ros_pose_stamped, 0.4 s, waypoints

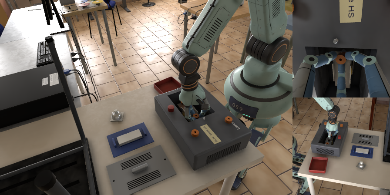R 345 -59 75, -13 16 -98, 61 -77 -20, 22, tips 0 -20 147, 15 10 146, -16 10 146. Base. Camera 825 254 664, -46 -60 -65, -74 67 -9
pose: {position: {x: 0.3445, y: -0.0592, z: 0.0753}, orientation: {x: -0.940, y: -0.326, z: 0.033, w: 0.098}}
gripper: {position: 0.0221}
thumb: {thumb_x: 0.0000, thumb_y: -0.0198, thumb_z: 0.1468}
index: {index_x: 0.0153, index_y: 0.0096, index_z: 0.1464}
middle: {middle_x: -0.0165, middle_y: 0.0102, middle_z: 0.1462}
base: {forward: 0.0000, left: 0.0000, turn_left: 0.000}

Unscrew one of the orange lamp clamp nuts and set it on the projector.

pose: {position: {x: 0.3427, y: -0.0593, z: 0.0811}, orientation: {x: -0.992, y: 0.076, z: -0.008, w: 0.103}}
gripper: {position: 0.0278}
thumb: {thumb_x: 0.0000, thumb_y: -0.0223, thumb_z: 0.1465}
index: {index_x: 0.0188, index_y: 0.0117, index_z: 0.1461}
middle: {middle_x: -0.0187, middle_y: 0.0110, middle_z: 0.1458}
